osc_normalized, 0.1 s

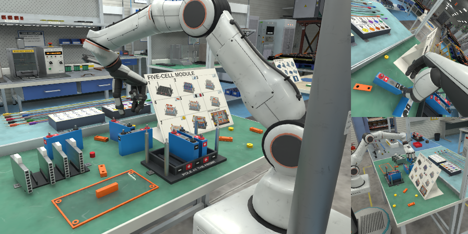R 722 79 151, -2 0 -100, 24 -97 -1, 44, tips 21 34 176, 33 98 178, 9 99 177, -14 57 94, -30 55 85. Base. Camera -211 521 438, 77 -56 -30, -58 -81 1

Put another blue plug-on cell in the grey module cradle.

[0.071, 0.041, -0.034, -0.004, 0.001, 0.016, 0.36, 0.000, 0.000, 0.000, 0.000, 0.000, 0.000, 0.000, 0.000, 0.000, 0.000, 0.000, 0.000, 0.000, 0.000, 0.000, 0.000, 0.000, 0.000]
